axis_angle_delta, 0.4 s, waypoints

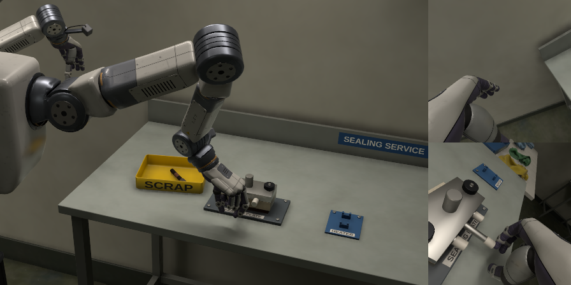R 227 -561 56, 0 0 -100, -19 -98 0, 25, tips 15 27 125, 23 67 126, 7 66 125, -10 40 66, -21 39 59. L 623 -9 252, 0 0 -100, -100 0 0, 96, tips 15 12 123, 21 -106 124, 4 -106 125, -13 -107 122, -28 -104 102. Base. Camera -1048 -685 888, 89 12 -45, 14 -99 3

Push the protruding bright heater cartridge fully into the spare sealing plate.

right position: 3.9 -0.6 0.0; rotation: 0.41 -0.50 0.76 0.5; gripper: 2.4; thumb: 0.0 0.0 0.0; index: 0.1 0.0 0.0; middle: 0.0 0.0 0.0; ring: 0.0 0.0 0.0; little: 0.0 0.0 -0.1
left position: 0.2 0.0 -0.1; rotation: 0.09 0.98 -0.18 0.1
base: 0.0 -0.1 0.0
